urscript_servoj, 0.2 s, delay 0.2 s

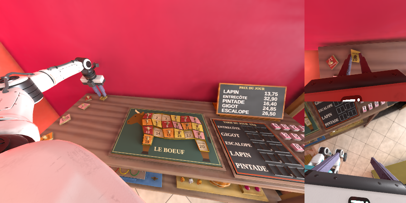R joints -5 115 31 109 -57 103 -149, 335 -382 269, 0 0 -100, 0 -100 0, 128. L joints 70 81 -70 57 85 -74 9, 434 727 37, 22 15 -97, 55 -83 0, 28. Torso joints 266. Base. Head 36 38. Camera 140 51 468, 64 46 -62, 59 -81 0
servoj([-0.0862, 2.0041, 0.5420, 1.9091, -1.0011, 1.8044, -2.5937]) # right
rq_move(0) # right
servoj([1.2219, 1.4167, -1.2171, 0.9918, 1.4772, -1.2882, 0.1580]) # left
rq_move(198) # left
set_torso([0.266])
set_base([0.000, 0.000, 0.0000])
set_head([0.6276, 0.6631])

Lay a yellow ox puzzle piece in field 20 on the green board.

servoj([1.2024, 1.4149, -1.2224, 0.9887, 1.4888, -1.2649, 0.1576]) # left
rq_move(254) # left
set_base([0.000, 0.000, -0.0001])
set_head([0.6256, 0.6630])
